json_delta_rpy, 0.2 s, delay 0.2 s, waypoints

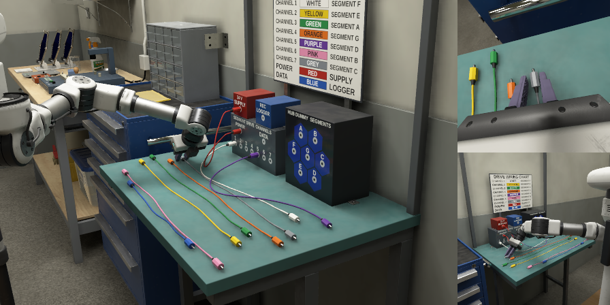R 671 440 16, -22 68 -70, 95 31 0, 23. Base. Camera 569 -1188 563, 15 94 -32, 98 -17 -4

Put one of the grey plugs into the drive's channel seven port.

{"arm": {"position": {"x": 0.2, "y": 0.0, "z": -1.8}, "rotation": {"roll": -0.3, "pitch": -0.2, "yaw": -0.4}, "grip": 0.00}, "base": {"forward": 0.0, "left": -0.2, "turn_left": 0.0}}
